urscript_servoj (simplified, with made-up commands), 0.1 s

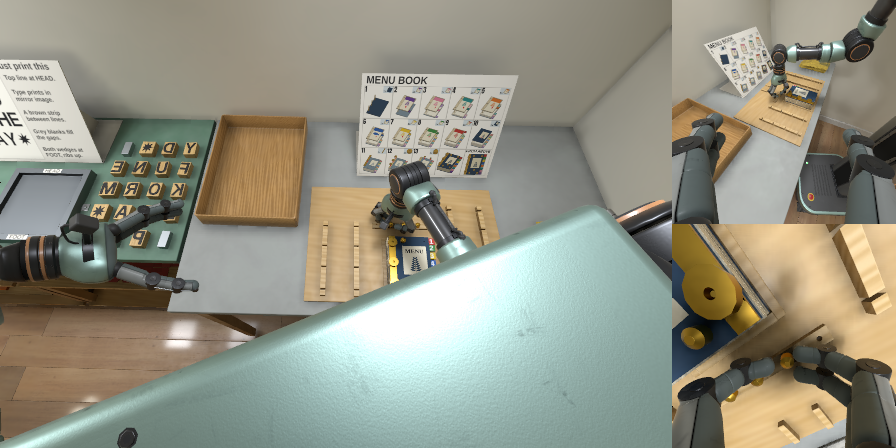R joints -1 12 86 13 -85 -36, 409 -318 22, 0 0 -100, 82 57 0, 18, tips 0 -18 130, 12 17 131, -12 17 131. L joints -2 38 122 96 -85 30, 381 144 355, 0 -87 -50, -100 0 0, 126, tips 0 75 145, 12 -74 147, -12 -74 147. Torso joints 875. Base. Camera 110 -23 816, 41 -16 -90, -37 -93 0
right: servoj([-0.0170, 0.2179, 1.5046, 0.2189, -1.4837, -0.6220])
right: rq_move(220)
right: set_thumb([0.000, -0.018, 0.130])
right: set_index([0.012, 0.017, 0.131])
right: set_middle([-0.012, 0.017, 0.131])
left: servoj([-0.0321, 0.6549, 2.1282, 1.6753, -1.4862, 0.5237])
left: rq_move(0)
left: set_thumb([0.000, 0.075, 0.145])
left: set_index([0.012, -0.074, 0.147])
left: set_middle([-0.012, -0.074, 0.147])
set_torso([0.875])
set_base([0.000, 0.000, 0.0000])

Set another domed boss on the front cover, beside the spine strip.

right: servoj([-0.0138, 0.2161, 1.4973, 0.2174, -1.4792, -0.6223])
right: rq_move(237)
right: set_thumb([0.000, -0.013, 0.130])
right: set_index([0.012, 0.012, 0.131])
right: set_middle([-0.012, 0.012, 0.131])
set_base([0.000, 0.000, 0.0001])
